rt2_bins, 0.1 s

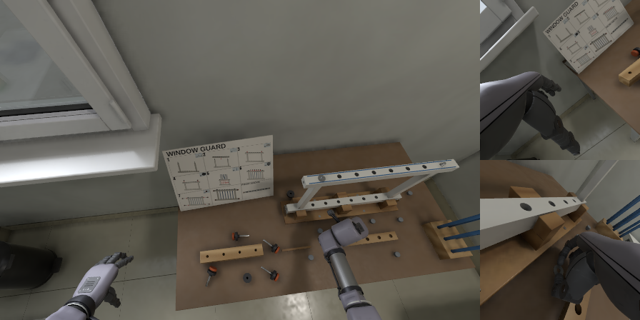R 374 -474 -2, 0 0 -100, 27 -96 0, 8, tips 15 29 108, 22 60 109, 5 44 68, -11 40 60, -27 38 55. L 271 336 208, 0 0 -100, -100 9 0, 96, tips 15 12 123, 26 -105 124, 5 -106 125, -16 -106 122, -40 -102 103. Base. Head -6 60. Camera 226 -7 923, 50 -6 -87, -11 -99 0

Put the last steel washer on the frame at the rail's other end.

0 128 128 130 128 128 128 255 128 128 128 128 128 128 128 128 127 128 129 127 128 128 128 128 128 128 128 128 128 0 128 128 128 128 128 128 128 128 128 128 128 128 128 128 128 128 128 128 128 128
